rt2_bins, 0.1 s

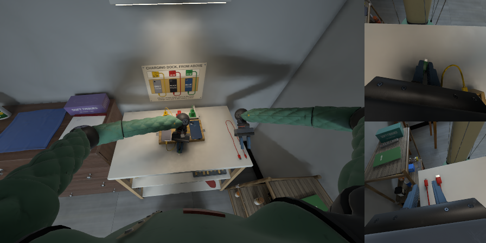R 509 -460 850, -82 0 -57, 0 100 0, 34. L 542 -36 823, -56 16 -81, 28 96 0, 11. Base. Head -6 50. Camera 141 -13 1610, 63 -6 -77, -10 -99 0

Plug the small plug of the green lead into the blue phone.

0 128 128 128 128 128 128 176 128 128 127 128 128 128 232 128 128 128 128 128
